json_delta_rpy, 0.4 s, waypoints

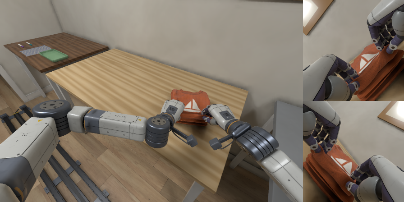R 539 -190 84, 54 12 -83, 78 29 55, 0, tips 21 47 122, 20 63 127, 3 55 125, -13 50 122, -27 52 109. L 544 -68 85, 53 -16 -83, -76 35 -55, 0, tips 18 -48 121, 23 -63 127, 4 -60 126, -13 -52 122, -28 -54 109. Base. Camera 132 10 516, 75 7 -66, 10 -100 0

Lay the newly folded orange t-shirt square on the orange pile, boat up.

{"right": {"position": {"x": -2.8, "y": 0.5, "z": 3.9}, "rotation": {"roll": 0.6, "pitch": 9.1, "yaw": 0.4}, "grip": 0.12, "thumb": {"thumb_x": -6.4, "thumb_y": -15.6, "thumb_z": 3.1}, "index": {"index_x": 1.0, "index_y": -1.1, "index_z": -1.0}, "middle": {"middle_x": 1.0, "middle_y": 6.7, "middle_z": 1.2}, "ring": {"ring_x": 0.0, "ring_y": 9.3, "ring_z": -1.1}, "little": {"little_x": -0.1, "little_y": 12.0, "little_z": 0.0}}, "left": {"position": {"x": -1.9, "y": -0.7, "z": 4.9}, "rotation": {"roll": 0.1, "pitch": 8.8, "yaw": 0.0}, "grip": 0.12, "thumb": {"thumb_x": -2.5, "thumb_y": 16.5, "thumb_z": 3.2}, "index": {"index_x": -3.2, "index_y": 1.1, "index_z": -1.4}, "middle": {"middle_x": 0.2, "middle_y": -1.6, "middle_z": -1.1}, "ring": {"ring_x": 0.0, "ring_y": -9.1, "ring_z": 0.0}, "little": {"little_x": 0.0, "little_y": -7.1, "little_z": 0.0}}}
